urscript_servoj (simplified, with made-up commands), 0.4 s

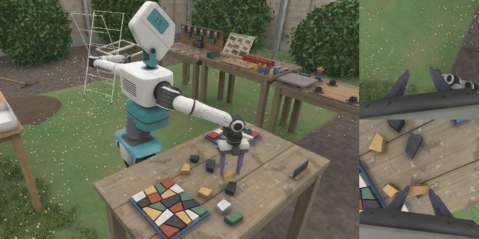R joints 58 135 -84 103 -72 69 84, 100 -649 92, 0 -1 -100, 88 -47 0, 67. L joints 82 115 -88 101 -88 83 15, 222 625 70, 0 0 -100, 49 -87 0, 68. Torso joints 369. Base. Camera -665 -1284 873, 53 71 -47, 81 -59 1
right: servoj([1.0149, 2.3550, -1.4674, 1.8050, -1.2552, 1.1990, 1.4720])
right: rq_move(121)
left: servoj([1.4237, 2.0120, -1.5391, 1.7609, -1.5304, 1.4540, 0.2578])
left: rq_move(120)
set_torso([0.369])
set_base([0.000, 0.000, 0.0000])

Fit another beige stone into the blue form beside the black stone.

right: servoj([0.9080, 2.1760, -1.2393, 1.9645, -1.3106, 1.2234, 1.8111])
right: rq_move(140)
left: servoj([1.4242, 2.0122, -1.5378, 1.7602, -1.5291, 1.4556, 0.2567])
